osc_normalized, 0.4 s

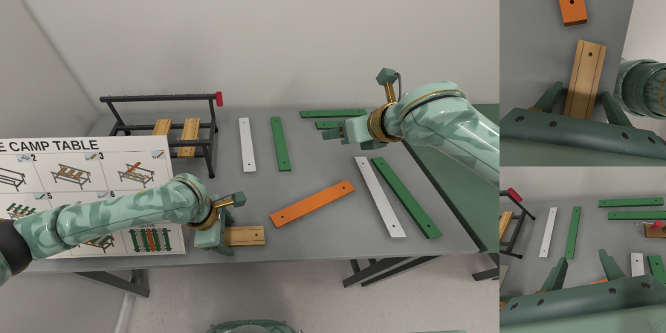R 533 -239 202, 65 20 -73, 29 -96 -1, 59. L 356 41 17, 0 -35 -94, -100 1 0, 74. Base. Camera 161 -3 541, 63 -3 -78, -4 -100 0

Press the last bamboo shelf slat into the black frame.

[0.000, 0.000, 0.000, 0.000, 0.000, 0.000, -0.07, -0.003, 0.000, -0.004, 0.000, 0.000, 0.000, 0.70, 0.000, 0.000, 0.000]
